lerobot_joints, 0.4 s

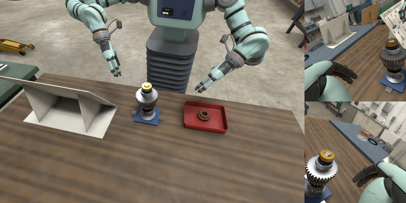R joints 58 65 -47 112 93 -67 57, 495 -154 246, -10 26 -96, 91 41 1, 58, tips 12 4 104, 17 75 105, 3 75 105. L joints 33 41 -5 111 99 -103 55, 478 194 237, -16 -39 -91, -93 38 0, 68, tips 13 1 105, 18 -80 106, 3 -80 105. Torso joints 297. Base. Camera 950 115 625, -63 -17 -76, -27 96 1
{"right_j1.pos": 58.4, "right_j2.pos": 65.4, "right_j3.pos": -47.1, "right_j4.pos": 111.7, "right_j5.pos": 93.3, "right_j6.pos": -67.5, "right_j7.pos": 56.6, "right_grip.pos": 72, "right_thumb_x.pos": 12.3, "right_thumb_y.pos": 4.1, "right_thumb_z.pos": 104.3, "right_index_x.pos": 17.4, "right_index_y.pos": 74.5, "right_index_z.pos": 105.3, "right_middle_x.pos": 3.1, "right_middle_y.pos": 75.2, "right_middle_z.pos": 105.3, "left_j1.pos": 32.8, "left_j2.pos": 41.2, "left_j3.pos": -5.0, "left_j4.pos": 110.5, "left_j5.pos": 99.3, "left_j6.pos": -102.7, "left_j7.pos": 54.6, "left_grip.pos": 85, "left_thumb_x.pos": 12.6, "left_thumb_y.pos": 0.9, "left_thumb_z.pos": 104.8, "left_index_x.pos": 18.0, "left_index_y.pos": -79.8, "left_index_z.pos": 105.7, "left_middle_x.pos": 3.0, "left_middle_y.pos": -80.1, "left_middle_z.pos": 105.5, "t1.pos": 296.9, "forward.pos": 0.0, "left.pos": 0.0, "turn_left.pos": 0.0}

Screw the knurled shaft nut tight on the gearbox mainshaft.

{"right_j1.pos": 45.5, "right_j2.pos": 75.8, "right_j3.pos": -38.6, "right_j4.pos": 109.9, "right_j5.pos": 107.6, "right_j6.pos": -58.8, "right_j7.pos": 40.2, "right_grip.pos": 72, "right_thumb_x.pos": 12.4, "right_thumb_y.pos": 4.3, "right_thumb_z.pos": 104.3, "right_index_x.pos": 17.2, "right_index_y.pos": 75.1, "right_index_z.pos": 105.4, "right_middle_x.pos": 3.0, "right_middle_y.pos": 75.8, "right_middle_z.pos": 104.9, "left_j1.pos": 33.0, "left_j2.pos": 41.2, "left_j3.pos": -5.0, "left_j4.pos": 110.4, "left_j5.pos": 99.4, "left_j6.pos": -102.8, "left_j7.pos": 54.7, "left_grip.pos": 85, "left_thumb_x.pos": 12.6, "left_thumb_y.pos": 1.6, "left_thumb_z.pos": 104.9, "left_index_x.pos": 18.0, "left_index_y.pos": -79.9, "left_index_z.pos": 105.7, "left_middle_x.pos": 3.0, "left_middle_y.pos": -80.3, "left_middle_z.pos": 105.5, "t1.pos": 296.3, "forward.pos": 0.1, "left.pos": -0.2, "turn_left.pos": 0.0}
